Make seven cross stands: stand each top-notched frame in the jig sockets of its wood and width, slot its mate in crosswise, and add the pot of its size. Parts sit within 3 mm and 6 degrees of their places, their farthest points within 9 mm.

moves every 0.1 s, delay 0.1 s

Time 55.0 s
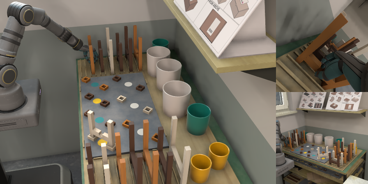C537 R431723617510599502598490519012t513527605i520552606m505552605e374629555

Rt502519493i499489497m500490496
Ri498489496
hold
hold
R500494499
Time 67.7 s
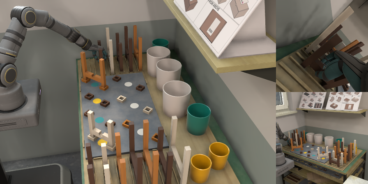C537 R444725622515599503597485518012t512527604i519552606m505552605e373636563

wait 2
R500494499
R499487499
R497478498
R495470498
R496457496500499500500
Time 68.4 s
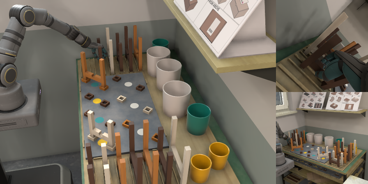C537 R443720622515599503597485518012t512527604i519552606m505552605e372634561

R499446495
R503438491500497500500
R507437486500496501500
R510439477500493501500
R513442469500491501500
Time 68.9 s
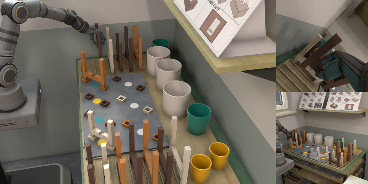C537 R443695618515599503597485522012t512527604i519552606m505552605e370625550

R514449459499489501500
R515456452499487501500
R515466445499485501500
R514472441499483501500
R512481436499482501500
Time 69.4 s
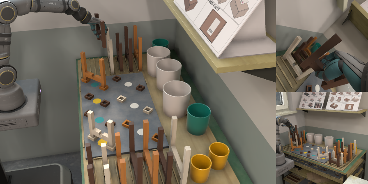C537 R449675599512599506591487539012t512527604i519552606m505552605e365617532

R508487434498482501500
R504494433498482501500
R501499434499482501500
R497507435499482502500
R495514436499482501500
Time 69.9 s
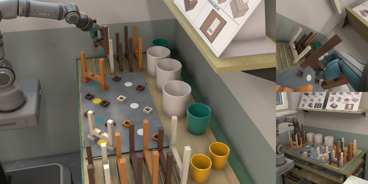C537 R451672569509599507577489562012t512527604i519552606m505552605e357614521

R492524440499484501500
R491534446499485501500
R491544454499488501500
R492552462499490501500
R493558472499493501500
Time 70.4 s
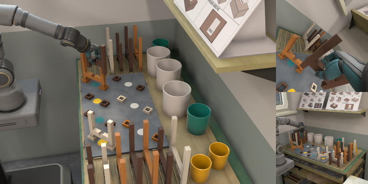C537 R447685545506600508561490578012t512527604i519552606m505552605e356614518

R495561481499495501500
R497556489499497500500
R499548494
R500535497
R500523498
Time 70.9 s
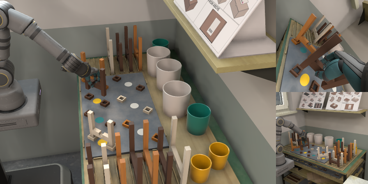C537 R445710538505600507557491582012t512527604i519552606m505552605e368616520

R500511500
hold
hold
hold
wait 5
R500504500502499500500
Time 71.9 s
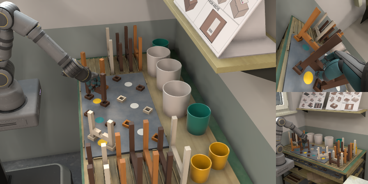C537 R445714538505600507557491582012t512527604i519552606m505552605e372617521

R500509500503499499500
R501512500503499499500
R501510500502500499500
R500508500
R500507500
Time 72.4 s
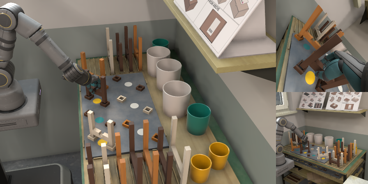C537 R445718538506599510556488582012t512527604i519552606m505552605e376619521

hold
hold
hold
hold
R500502499t501518493i499490496
R500504499501500499500
